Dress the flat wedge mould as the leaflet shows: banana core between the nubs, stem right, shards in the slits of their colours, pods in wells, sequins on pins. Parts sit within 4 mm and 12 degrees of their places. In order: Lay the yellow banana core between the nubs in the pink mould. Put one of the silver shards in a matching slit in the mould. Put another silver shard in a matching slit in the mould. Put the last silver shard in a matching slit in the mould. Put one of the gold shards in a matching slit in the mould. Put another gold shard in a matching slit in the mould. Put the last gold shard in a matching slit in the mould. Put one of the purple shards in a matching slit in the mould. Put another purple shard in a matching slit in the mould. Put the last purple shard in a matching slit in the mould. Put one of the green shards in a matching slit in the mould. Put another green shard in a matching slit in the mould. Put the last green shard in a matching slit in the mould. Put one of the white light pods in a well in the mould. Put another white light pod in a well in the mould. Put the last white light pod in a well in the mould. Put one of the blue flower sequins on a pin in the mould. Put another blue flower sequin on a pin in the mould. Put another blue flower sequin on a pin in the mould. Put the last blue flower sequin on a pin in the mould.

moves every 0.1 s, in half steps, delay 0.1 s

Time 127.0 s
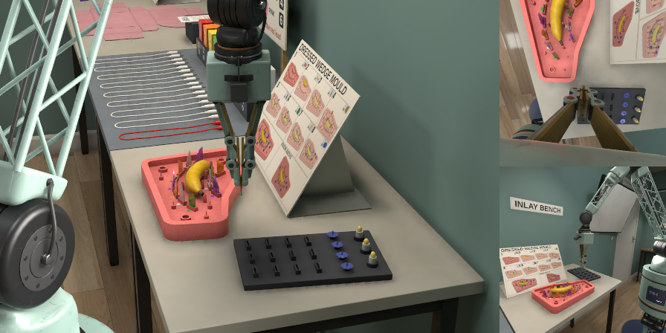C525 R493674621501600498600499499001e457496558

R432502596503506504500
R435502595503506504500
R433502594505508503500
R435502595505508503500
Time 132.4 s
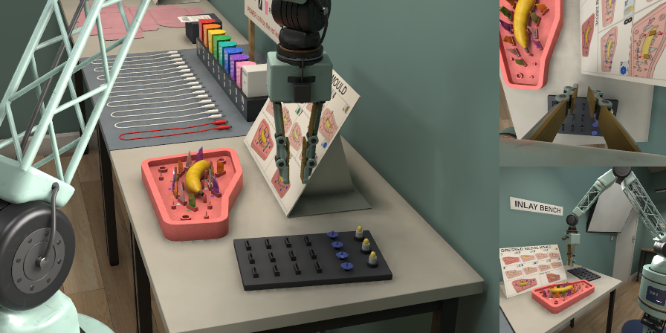C525 R524678628499600501600501507026e476507564

R591502443499494497500
R591508443497494496500
R586518445
R572538455497498496500
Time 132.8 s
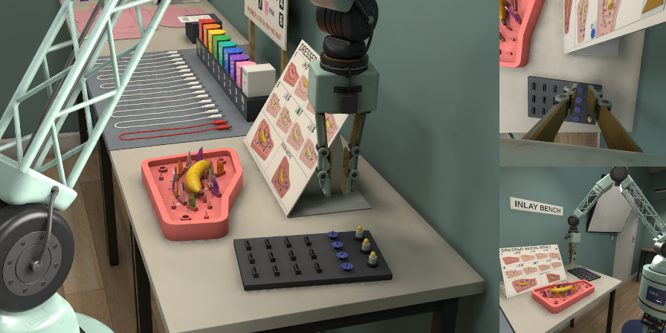C525 R544679616499600501599501512026e487508557

R552552468
R528552485
R510540494
R500522500
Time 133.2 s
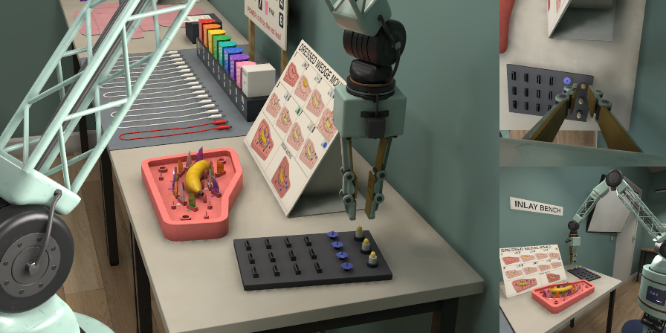C525 R553688610499600500599501512026e497514557

hold
hold
hold
R500510500
